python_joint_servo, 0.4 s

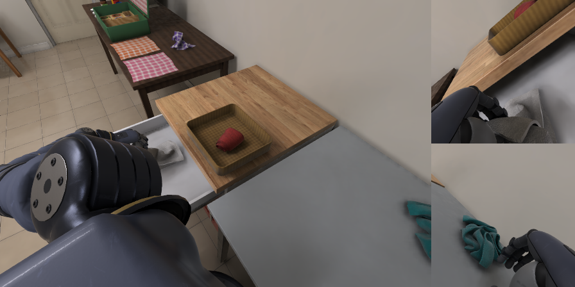R joints 15 77 -55 102 -89 -16 158, 519 -365 877, 53 19 -83, 78 28 56, 34, tips 15 23 124, 21 71 125, 4 72 125, -13 72 122, -28 74 109. L joints 128 135 -140 66 134 -47 -94, 195 668 773, 23 -1 -97, -97 5 -23, 6, tips 11 -40 122, 22 -60 125, 4 -63 125, -13 -57 122, -28 -58 109. Torso joints 743. Base. Head 50 50. Camera 100 59 1450, 41 49 -77, 77 -64 0
right.servo_j([0.268, 1.342, -0.952, 1.772, -1.550, -0.278, 2.757])
right.gripper.move(0.034)
right.move_thumb(0.015, 0.023, 0.124)
right.move_index(0.021, 0.071, 0.125)
right.move_middle(0.004, 0.072, 0.125)
right.move_ring(-0.013, 0.072, 0.122)
right.move_little(-0.028, 0.074, 0.109)
left.servo_j([2.233, 2.363, -2.450, 1.157, 2.332, -0.816, -1.647])
left.gripper.move(0.006)
left.move_thumb(0.011, -0.040, 0.122)
left.move_index(0.022, -0.060, 0.125)
left.move_middle(0.004, -0.063, 0.125)
left.move_ring(-0.013, -0.057, 0.122)
left.move_little(-0.028, -0.058, 0.109)
torso.move(0.743)
base.move(0.000, 0.000, 0.000)
head.move(0.873, 0.874)

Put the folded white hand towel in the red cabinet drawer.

right.servo_j([0.269, 1.344, -0.951, 1.774, -1.548, -0.278, 2.756])
right.move_ring(-0.013, 0.073, 0.122)
left.servo_j([2.291, 2.397, -2.458, 1.055, 2.307, -0.872, -1.715])
left.gripper.move(0.000)
left.move_thumb(0.018, -0.054, 0.117)
left.move_index(0.021, -0.049, 0.121)
left.move_middle(0.005, -0.058, 0.123)
left.move_ring(-0.013, -0.056, 0.122)
torso.move(0.742)
head.move(0.870, 0.874)
